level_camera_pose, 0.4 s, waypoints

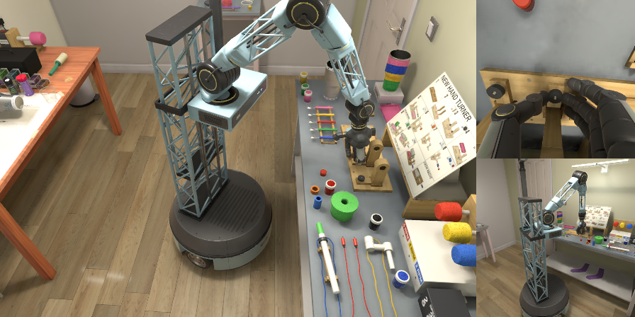R 480 1081 1079, 17 99 0, 3 0 100, 21, tips 0 -23 175, 30 29 178, 0 21 177, -30 29 178. Base. Camera 1132, -2 70 71, 100 3 0
R620770520517599500503500600021t500500500i500500500m500500500r500500500 B500500500

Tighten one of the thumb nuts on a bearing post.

R619770522517599498515500599006t500529486m500486495
